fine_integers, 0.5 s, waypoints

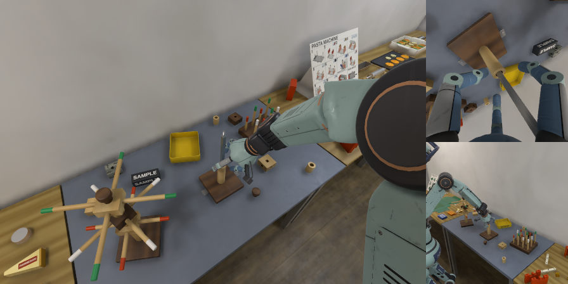R 465 256 145, 14 48 -87, 22 84 50, 68, tips 0 -26 146, 43 25 147, -44 25 146. Base. Head 11 48. Camera 50 225 721, 65 13 -75, 19 -98 0
46511,25647,14523,3889,29395,7834,6834,0,-2611,14608,4331,2529,14693,-4369,2483,14650,0,0,0,1920,8405

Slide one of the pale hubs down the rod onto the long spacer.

47656,19757,16523,2256,29806,7384,6845,0,-2572,14595,4390,2559,14691,-4389,2504,14643,-2,0,0,1920,8404
